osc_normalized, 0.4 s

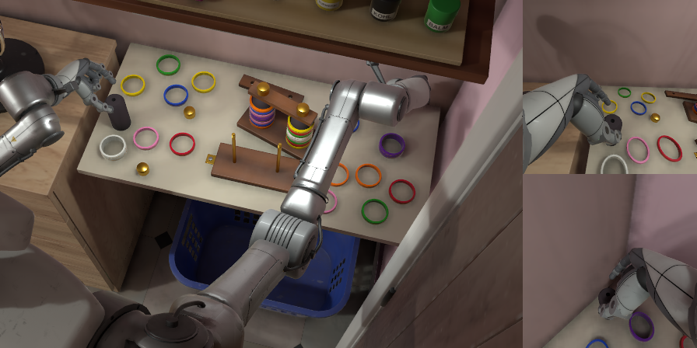R 885 -320 122, 43 38 -82, 64 -77 -2, 38, tips 12 13 134, 16 88 135, 7 47 81, -11 43 72. L 580 242 124, 28 -50 -82, -86 -50 1, 38, tips 12 -13 134, 16 -88 135, 6 -47 80, -11 -43 71. Base. Camera 13 -385 1287, 41 18 -89, 44 -90 2

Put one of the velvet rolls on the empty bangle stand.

[-0.002, -0.002, -0.021, 0.000, 0.000, 0.000, 0.33, 0.002, 0.022, -0.004, -0.003, -0.026, -0.002, 0.000, 0.000, 0.000, 0.000, 0.000, 0.000, 0.000, 0.000, 0.000, 0.000, 0.000, 0.000, 0.27, 0.000, 0.000, 0.000, 0.000, 0.000, 0.000, 0.000, 0.000, 0.000, 0.000, 0.000, 0.000, 0.000, 0.000, 0.000]
